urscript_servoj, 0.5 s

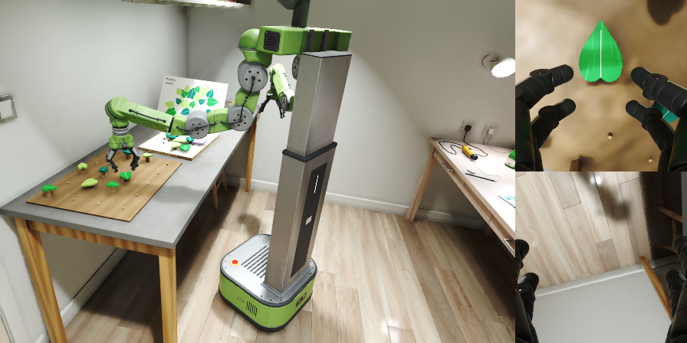R joints 35 -19 85 51 113 156 64, 410 -429 135, 0 0 -100, 97 24 0, 126, tips 18 -74 147, 18 74 147, -18 74 147, -18 -74 147. L joints 44 12 50 43 131 133 -25, 445 547 62, 0 0 -100, 39 92 0, 51, tips 18 34 146, 18 -33 147, -18 -34 147, -18 34 146. Torso joints 698. Base. Camera -708 1168 714, 53 -72 -45, -77 -63 10
servoj([0.6186, -0.3390, 1.4750, 0.8851, 1.9748, 2.7268, 1.1146]) # right
rq_move(0) # right
set_thumb([0.018, -0.074, 0.147]) # right
set_index([0.018, 0.074, 0.147]) # right
set_middle([-0.018, 0.074, 0.147]) # right
set_ring([-0.018, -0.074, 0.147]) # right
servoj([0.7654, 0.2075, 0.8679, 0.7570, 2.2907, 2.3156, -0.4447]) # left
rq_move(151) # left
set_thumb([0.018, 0.034, 0.146]) # left
set_index([0.018, -0.033, 0.147]) # left
set_middle([-0.018, -0.034, 0.147]) # left
set_ring([-0.018, 0.034, 0.146]) # left
set_torso([0.698])
set_base([0.000, 0.000, 0.0000])

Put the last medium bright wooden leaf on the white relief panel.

servoj([0.7687, 0.2081, 0.8025, 0.7801, 2.3379, 2.2438, -0.3842]) # left
rq_move(175) # left
set_thumb([0.018, 0.028, 0.146]) # left
set_index([0.018, -0.027, 0.147]) # left
set_middle([-0.018, -0.028, 0.147]) # left
set_ring([-0.018, 0.029, 0.146]) # left
set_base([0.000, 0.000, -0.0001])
